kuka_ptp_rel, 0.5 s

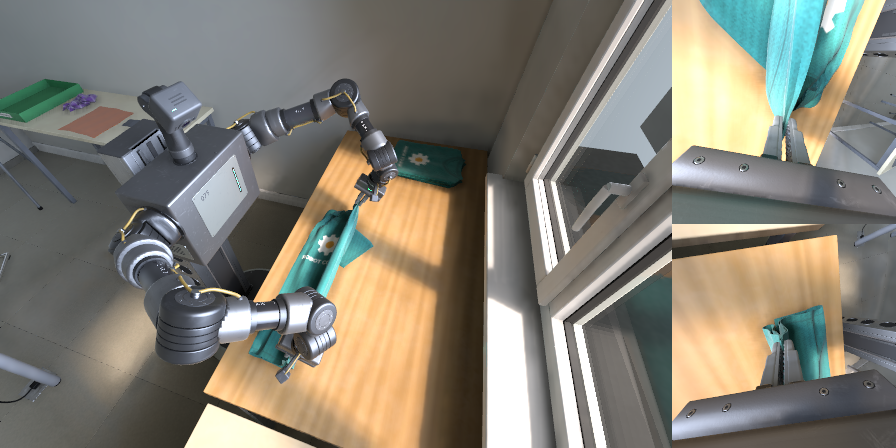R joints 113 27 -136 93 -70 41 56, 471 -310 105, -43 -1 -90, -90 1 43, 4. L joints 112 28 -137 88 -70 42 50, 481 325 102, -44 -2 -90, -90 1 44, 7. Torso joints 641. Base. Camera 712 -529 963, -24 62 -75, 94 33 -3

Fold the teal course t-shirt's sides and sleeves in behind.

R: PTP_REL {A1 -4.79, A2 -3.66, A3 -1.15, A4 -9.82, A5 0.74, A6 0.46, A7 -4.52}
R: GRIP(3.4)
L: PTP_REL {A1 -4.02, A2 -3.52, A3 -1.58, A4 -8.33, A5 1.46, A6 0.28, A7 -3.30}
L: GRIP(4.6)
